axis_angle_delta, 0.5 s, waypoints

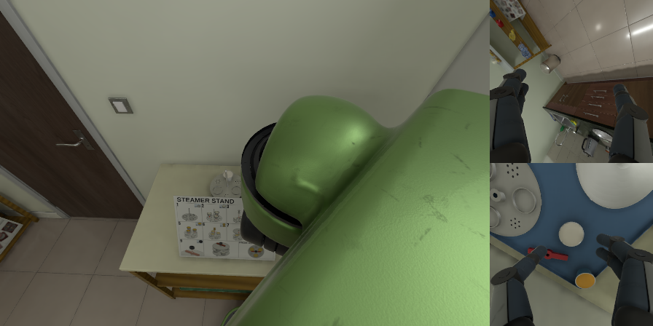R 91 -798 114, -13 5 -99, 34 94 0, 75, tips 0 -46 145, 12 45 147, -12 45 146. L 530 582 273, 50 31 -81, -87 19 -46, 126, tips 0 75 145, 12 -74 147, -12 -74 147. Base. Head -60 49. Camera 71 -69 976, 33 -57 -75, -87 -50 0

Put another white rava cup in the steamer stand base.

right position: -0.7 0.0 -4.0; rotation: -0.85 0.28 0.45 0.3; gripper: 7.5; thumb: 0.0 0.0 0.0; index: 0.0 0.0 0.0
left position: 0.0 0.0 0.0
base: 0.0 0.0 0.0
